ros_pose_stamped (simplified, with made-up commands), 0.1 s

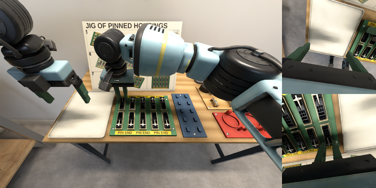R 515 81 39, 0 0 -100, -1 100 0, 19. L 434 233 115, 0 0 -100, 0 -100 0, 110. Base. Head 0 48. Camera 236 0 355, 67 0 -74, 0 -100 0
right_pose: {position: {x: 0.5146, y: 0.0810, z: 0.0387}, orientation: {x: -0.003, y: 1.000, z: 0.000, w: 0.001}}
right_gripper: {position: 0.0185}
left_pose: {position: {x: 0.4343, y: 0.2333, z: 0.1152}, orientation: {x: 1.000, y: 0.000, z: 0.001, w: 0.001}}
left_gripper: {position: 0.1096}
base: {forward: 0.0000, left: 0.0000, turn_left: 0.000}
head: {pan: 0.001, tilt: 0.830}

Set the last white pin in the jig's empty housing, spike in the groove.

right_pose: {position: {x: 0.5147, y: 0.0810, z: 0.0325}, orientation: {x: -0.003, y: 1.000, z: 0.001, w: 0.001}}
right_gripper: {position: 0.0160}
left_pose: {position: {x: 0.4344, y: 0.2333, z: 0.1152}, orientation: {x: 1.000, y: 0.001, z: 0.000, w: 0.000}}
base: {forward: -0.0001, left: 0.0000, turn_left: 0.000}
head: {pan: 0.000, tilt: 0.830}
